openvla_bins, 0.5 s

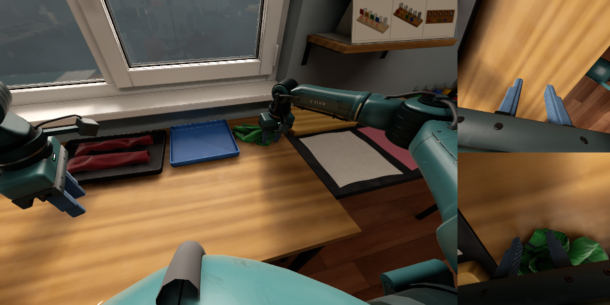R 163 -50 668, -2 64 77, -98 14 -15, 38. L -296 94 330, 0 74 68, 53 58 -63, 36. Base. Head -11 43. Camera 445, 0 -73 -68

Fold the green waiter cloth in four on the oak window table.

128 131 132 128 128 128 89 128 128 128 128 128 128 82 128 128 128 128 128
